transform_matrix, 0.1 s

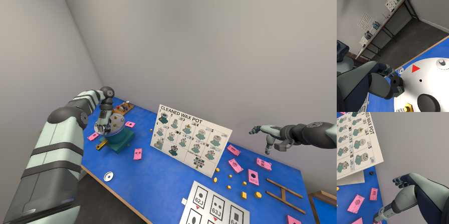R 443 -365 1076, -1 -2 -100, 99 16 -1, 81, tips 13 -10 103, 18 89 104, 3 90 105, -11 90 102. L 508 381 1008, 0 0 -100, 100 -6 0, 27, tips 13 -20 105, 21 -59 105, 5 -61 106, -9 -36 46. Base. Camera 138 6 1501, 74 6 -67, 8 -100 0
right matrix: -0.164 0.986 -0.005 0.443 0.986 0.164 -0.015 -0.365 -0.014 -0.008 -1.000 1.076; gripper: 0.081; thumb: 0.013 -0.010 0.103; index: 0.018 0.089 0.104; middle: 0.003 0.090 0.105; ring: -0.011 0.090 0.102
left matrix: 0.064 0.998 -0.003 0.508 0.998 -0.064 -0.002 0.381 -0.002 -0.003 -1.000 1.008; gripper: 0.027; thumb: 0.013 -0.020 0.105; index: 0.021 -0.059 0.105; middle: 0.005 -0.061 0.106; ring: -0.009 -0.036 0.046
base: 0.000 0.000 0.000

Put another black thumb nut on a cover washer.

right matrix: -0.164 0.986 -0.005 0.443 0.986 0.164 -0.015 -0.366 -0.014 -0.008 -1.000 1.076
left matrix: 0.064 0.998 -0.003 0.508 0.998 -0.064 -0.001 0.380 -0.001 -0.003 -1.000 1.007; gripper: 0.040; thumb: 0.012 -0.012 0.105; index: 0.020 -0.068 0.105; middle: 0.005 -0.070 0.106; ring: -0.009 -0.035 0.050
